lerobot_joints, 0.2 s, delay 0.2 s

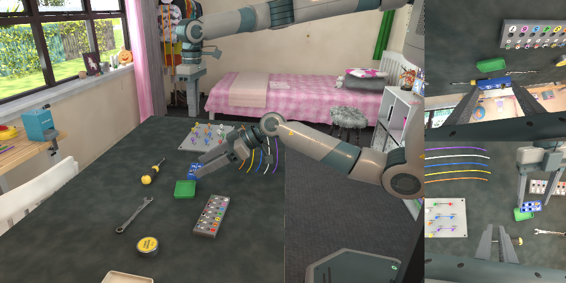R joints 79 2 -90 52 82 -83 55, 731 20 231, 0 0 -100, 7 100 0, 14. L joints 3 -6 -14 101 -30 -54 29, 662 151 103, 81 16 -56, -19 98 0, 79. Torso joints 840. Camera 385 883 552, 28 -86 -42, -95 -30 -1
{"right_j1.pos": 79.4, "right_j2.pos": 1.7, "right_j3.pos": -90.0, "right_j4.pos": 52.2, "right_j5.pos": 81.8, "right_j6.pos": -83.1, "right_j7.pos": 55.1, "right_grip.pos": 11, "left_j1.pos": 3.0, "left_j2.pos": -5.9, "left_j3.pos": -14.1, "left_j4.pos": 100.9, "left_j5.pos": -30.0, "left_j6.pos": -54.3, "left_j7.pos": 29.2, "left_grip.pos": 62, "t1.pos": 840.4}

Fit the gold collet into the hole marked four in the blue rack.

{"right_j1.pos": 79.4, "right_j2.pos": 1.9, "right_j3.pos": -90.0, "right_j4.pos": 52.6, "right_j5.pos": 81.7, "right_j6.pos": -83.2, "right_j7.pos": 55.3, "right_grip.pos": 11, "left_j1.pos": 9.2, "left_j2.pos": -8.3, "left_j3.pos": -13.4, "left_j4.pos": 87.6, "left_j5.pos": -40.1, "left_j6.pos": -52.2, "left_j7.pos": 41.7, "left_grip.pos": 51, "t1.pos": 840.3}
